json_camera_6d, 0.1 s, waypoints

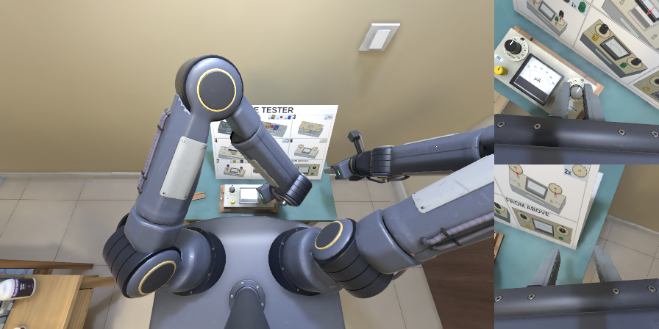R 304 11 734, -18 7 98, 91 -37 19, 47. L 69 78 736, -21 8 97, 87 -44 22, 18. Base. Head 0 63. Camera 1562, 0 -45 -89
{"right": {"position": [0.304, 0.011, 0.734], "rotation": [-0.375, -0.927, -0.002, 0.910, -0.368, 0.189], "gripper": 0.047}, "left": {"position": [0.069, 0.078, 0.736], "rotation": [-0.447, -0.895, -0.019, 0.870, -0.439, 0.225], "gripper": 0.018}, "base": [0.000, 0.000, 0.000], "head": [0.000, 1.099]}

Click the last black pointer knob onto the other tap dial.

{"right": {"position": [0.304, 0.010, 0.734], "rotation": [-0.386, -0.922, 0.000, 0.905, -0.379, 0.195], "gripper": 0.047}, "left": {"position": [0.069, 0.084, 0.747], "rotation": [-0.446, -0.895, -0.016, 0.871, -0.438, 0.222], "gripper": 0.000}, "base": [0.000, 0.000, 0.000], "head": [0.004, 1.096]}
